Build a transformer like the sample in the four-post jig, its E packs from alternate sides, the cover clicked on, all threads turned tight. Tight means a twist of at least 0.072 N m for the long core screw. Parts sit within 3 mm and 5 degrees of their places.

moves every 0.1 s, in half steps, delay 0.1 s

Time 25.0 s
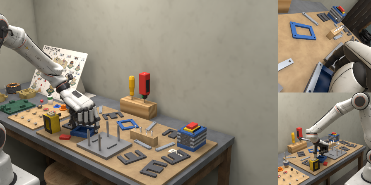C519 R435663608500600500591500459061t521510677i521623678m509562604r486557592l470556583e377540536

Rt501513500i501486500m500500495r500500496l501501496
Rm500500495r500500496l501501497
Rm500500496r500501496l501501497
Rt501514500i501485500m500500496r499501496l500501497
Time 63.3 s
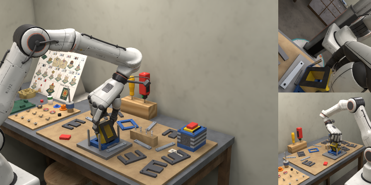C519 R461646574486598512433499426035t518529676i521606678m509564589r486561580l469559573e410551538

R499482497t504523495i502476495
R500462500
R500448500t502524495
R498460499
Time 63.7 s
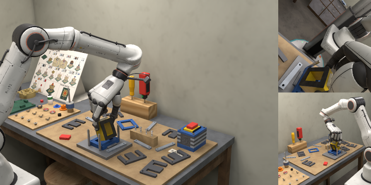C519 R462640574486598512433499426035t521528677i521605678m509564589r486561580l469559573e408550537

hold
hold
hold
hold
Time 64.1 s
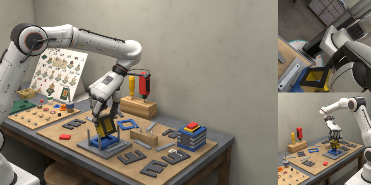C519 R462639574486598512433499426035t521528677i520605678m509564589r486561580l469559573e408550537

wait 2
R497494498
hold
Rt501524495i504476495
hold
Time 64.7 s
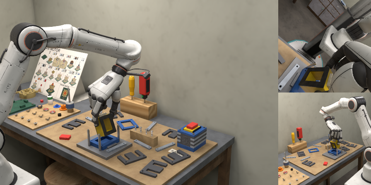C519 R461638574486598512433499426035t521528677i521605678m509564589r486561580l469559573e408550537

hold
R498488499
R497476501
R494458506502500504500
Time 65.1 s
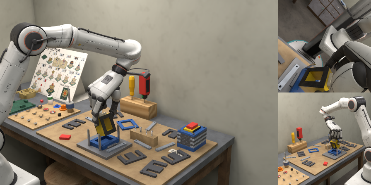C519 R461637574486598512433499426035t520528677i522605678m509564589r486561580l469559573e407549537

R487448513506500506500
R468460534511498512500
R446478558519496519500
R432502575524496525500
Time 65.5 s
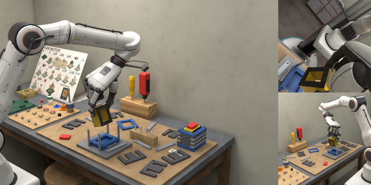C519 R456629580479596518433499425035t520528677i522605678m509564589r486561580l469559573e406549537

R428520582526496529500
R438548569524496525500
R453570550520498520500
R472578525
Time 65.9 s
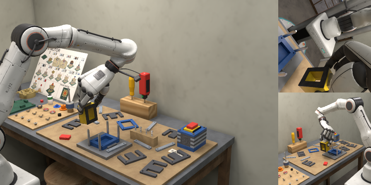C519 R441636597461586532436500423035t520528677i522605678m509564589r486561580l469559573e407551541

R487576508507500504500
R498550499
R501526496
hold
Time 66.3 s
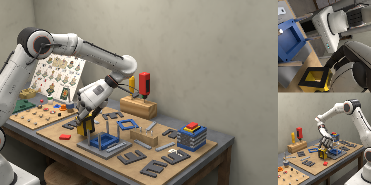C519 R439650600458583535436500423035t520528677i522605678m509564589r486561580l469559573e411554545

R499500497
hold
hold
hold
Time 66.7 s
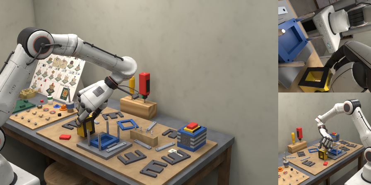C519 R439651600458583535436501423035t520528677i522605678m509564589r486561580l469559573e411554545

R501504496501502506500
R501510496503504509500t501522496i502478496
R502510497
R499504497
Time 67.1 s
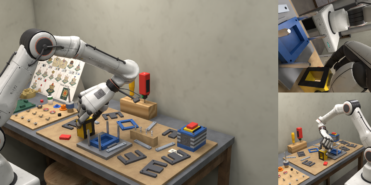C519 R439653600455581537435499424035t520528677i523605678m509564589r486561580l469559573e412556545

R499500497t501521496i501479496
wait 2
R498500499t500515497i501485497
Rt500505499i500495499
Rt500499500i501500500
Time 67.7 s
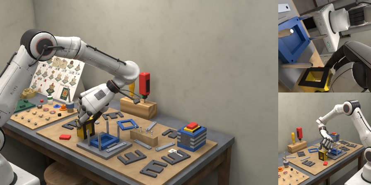C519 R439653599455581537435499424036t520528677i522605678m509564589r486561580l469559573e413556545

Rt501499500i501501500
Rt501498500i501502500
Rt500498500i500502500
Rt500494500i499505500m500499502r500499502l500499502
Rt500490500i499509500m500499508r500498506l500500504
Rt501492500i500507500m500497510r500498504l500499505
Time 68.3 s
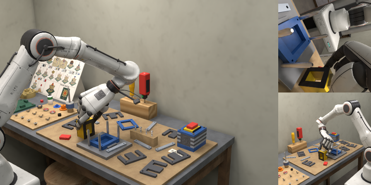C519 R439653600455581537435499424047t520520677i522613678m509563592r486560583l469559575e413556545

Rt501496500i500504500m500499510r500498509l502496505
Rm500500508l501497505
Rr500499506l501499505
R499496497r500500503l500501504
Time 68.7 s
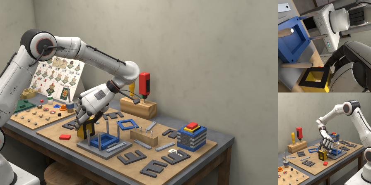C519 R439654600455581537435499424052t521516677i522617678m509561603r486557591l469555581e413556545

R499486497m500500501r500500502l501500503
R498474499m500500501
R500454500r500500501
R500440500
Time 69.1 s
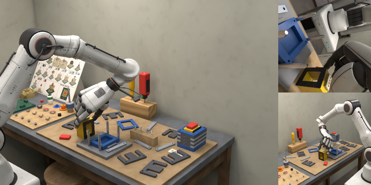C519 R439650599455581537435499424052t521516677i522617678m509562605r486557593l470556584e412555544

R499452502498496499500
R497468508494488494500
R497470519490468482500
R496464531488448471500
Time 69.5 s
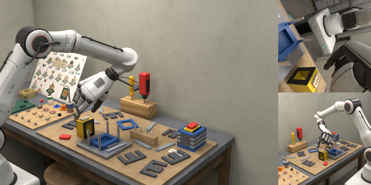C519 R439640600456584533440500420052t521516677i522617678m509562605r486557594l470555584e410554544

R498472547487434461500
R502486556487426454500
R504500567491422451500
R504512574498422451500
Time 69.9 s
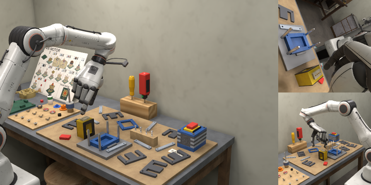C519 R440637609474596507486503401052t521516677i522617678m509562605r486557594l470555584e401554554

R499534578505426456500
R494552582510428459500
R491566583514432464500
R484572583516436468500
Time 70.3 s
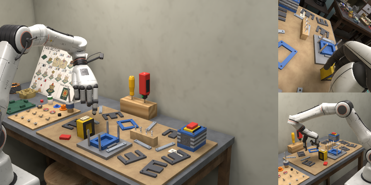C519 R442646626502600503540502409052t521516677i522617678m509562605r486557594l470555585e389554559

R482562567516448475500
R485540541511468486500
R494516517509486494500
hold
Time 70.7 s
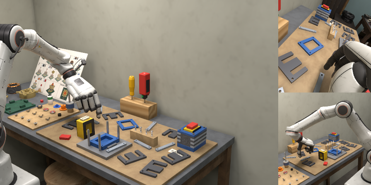C519 R439657639515598514567500426052t521516677i522617678m509562605r486557594l470555585e381553560

R498500499503498499500
hold
hold
R501510496
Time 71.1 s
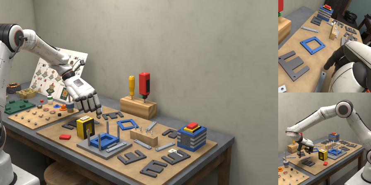C519 R439657639515598515568501427052t521516677i522617678m509562605r486557594l470555585e381552560

R499528494
R498534496502500501500
R498524496
R499508497
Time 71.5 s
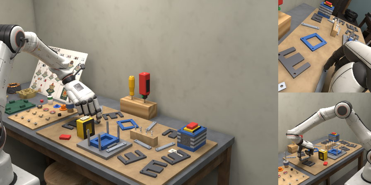C519 R439663639515598515568501427052t521516677i522617678m509562605r486557594l470555585e381553561

hold
Rt500501500
Ri499499500
Rt500505500i499495500
Ri500495500
Rt500505500i500495500
Rt500505500i500495500
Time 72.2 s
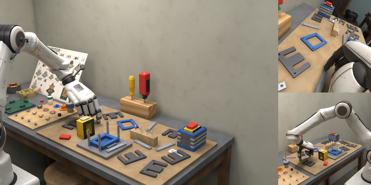C519 R439663639516598515568501427050t521518677i521616678m509562605r486557594l470555585e381554562

Ri500495500
Rt500504500i500495500
Rt500504500i500495500
Rt499504500i500495500
Rt499504500i500499500
Rt499505500
hold
Rt500505500i500499500
Rt500504499i501495500r500500499
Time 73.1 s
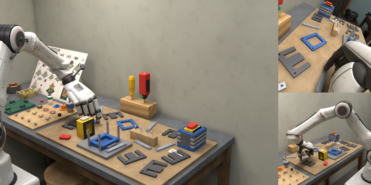C519 R439663639515598516568501427043t522524677i521614678m509562605r486557594l470555585e381553561

Rt500511498i501488499m500500496r500500496l500501497
R502506497t501517497i502482498m500499495l501500496
Rt500519497i501481498m500500495r500500496l501501496
Rt501519497m500500495r500500496l501501496
Rm500500496r500500496
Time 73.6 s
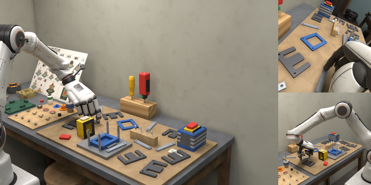C519 R439663639515598516568501427043t522523677i521614678m509562599r486557588l470557579e381553562

Rm500500496r500501496l500501497
Rm500500496r500501496l500501497
Rm500500496r500501496l500501497
R501502496m500500496r499501496l500501497
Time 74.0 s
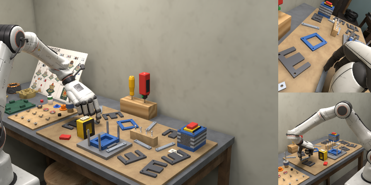C519 R439663639515598516568501427043t522523677i521614678m509562594r486558584l470558576e381553561

R501498496
R504490491500504500500m500501497r499502498l500501498
R509480482500510500500
R525458459502526501500m500502498r500502499
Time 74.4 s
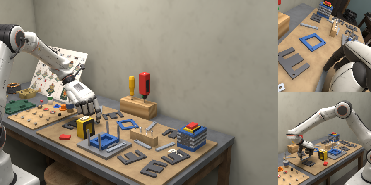C519 R439662638516598515566501425043t522523677i521614678m509562590r486559580l469559573e381553561

R542432425502548501500
R553412393503564499500
R555404378500574500500
R551420374500578500500
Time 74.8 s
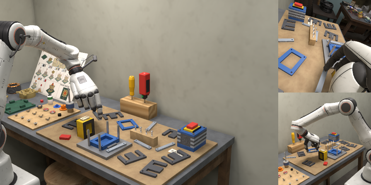C519 R449647620520597511535503406044t522523677i521614678m509564589r486561580l469559572e385549554

R547446373499580502500
R539472375497580501500
R533488376497582501500
R527502386496576502500
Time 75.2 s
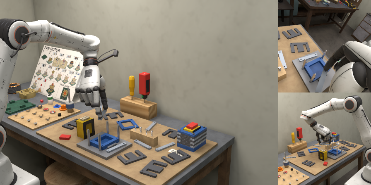C519 R459637590522598497470504405044t522523677i521614678m509564589r486561580l469559572e393547544

R522510397496568502500
R513512425497552501500
R506512454497532501500
R501508479497514501500
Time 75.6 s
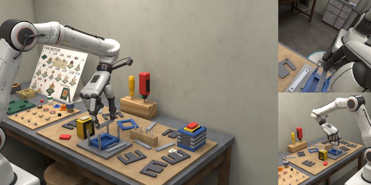C519 R462639574518598489437503422044t522523677i521614678m509564589r486561580l469559572e398547541

hold
hold
hold
hold
hold
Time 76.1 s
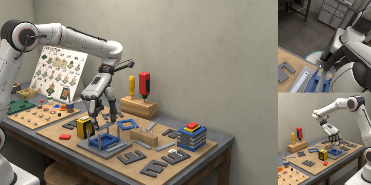C519 R462640573517598487435502424044t522523677i521614678m509564589r486561580l469559572e400547540

hold
R501498498
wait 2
R499500497
R498512496499500497500t501517498i502483498r500501499
R497526493499500494500t500516498i501484498
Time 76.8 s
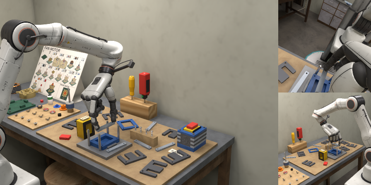C519 R463641573518598487434502424044t522523677i521614678m509564589r486561580l469559572e400547541

R498536496t500515498i501485498
R499538497
R499540497i501486499
R499540497t500514498
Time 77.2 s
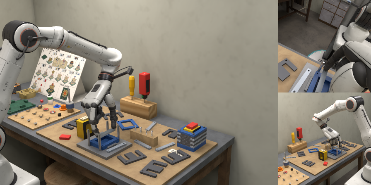C519 R463650572519597486435503424044t522523677i521614678m509564589r486561579l469559572e401549542

R498528499
R498516499
R498506499
R499502497
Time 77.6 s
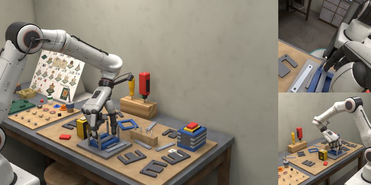C519 R463654573520597486434503424044t521524677i521614678m509564589r486561579l469559572e402550543

R499502497
hold
hold
R498498499
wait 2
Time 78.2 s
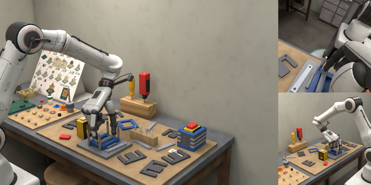C519 R462654573519597486435502424044t521524677i521614678m509564589r486561579l469559572e402550544

hold
R499500497500500500500t501513498i501487498
Rt501509499i501490499m500499503r500499502l501499502
Rt501501500i501497500m500498509r499500505l501498505
Rt500494500i500503500m500500511r500495509l501498507
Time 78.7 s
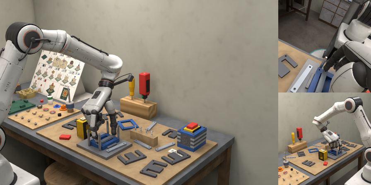C519 R462655572519597486435502424044t521523677i521613678m509564589r486561580l469559573e402550544

R501498498t500492500i500504500m500501510r500498507l501497509
Ri500505500m500500508
Ri500504500r500500503
Rt500499500m500499503r500500503l500500502
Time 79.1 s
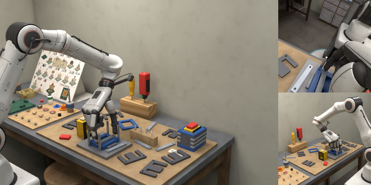C519 R463654572519597486435502424053t521516677i522617678m509562604r486558589l470555583e403550544

Rt500504500i500499500r500499504
R498494499501500503500t500509500i500492500
R498490499503502507500t500512500i500488500
R499488497507502512500t500511500i500488500
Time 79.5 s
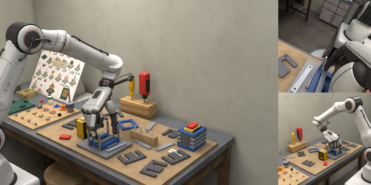C519 R463654572518597486435502424048t521519677i522615678m509562606r486557593l469555585e403550544

R498490499514500519500t500510500i500504500
R497492501519500522500t500504500i500502500
R494496501521500523500t500500499i500494499m500500499r500500499l501500499
R494500501521500523500t500500499i500499500m499500500r500501500l501500500
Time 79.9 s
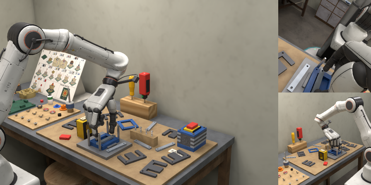C519 R461652573504600497434501425033t521532677i522610678m509562606r486557594l469555585e405550541

R496500502522500524500t500504500i500496500m499500500
R496502502519500522500t500503500i500496500m500500501r500500501
R494504501519500519500t500503500i500491500m501500500
R494506501515500514500t500502500i500496500
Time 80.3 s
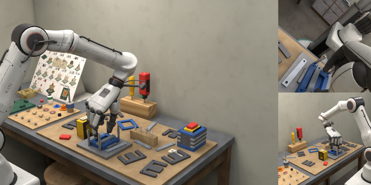C519 R460653575487598512434500425027t522534676i522603678m508562605r486557594l470555585e409551539

R498508499510500511500i500496500
R498512499506500506500r500500499
R499514497502500504500t500499500i500499500r499500500
R497510498t500501500i500499500
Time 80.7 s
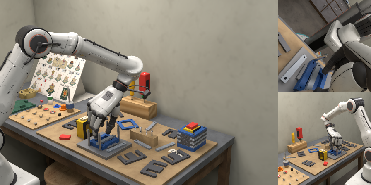C519 R459655576480596519434501425024t522536676i522599678m509562605r486557594l470555585e411552539

Rt500505499i500494499m500500498r500500498l500500498
R498500499t500499500i499500500m499500500r501500500l500501500
Rt500504499i500496499m500500499r500500499l500500499
Rt501508499i501492499m500500496r500501496l501501497
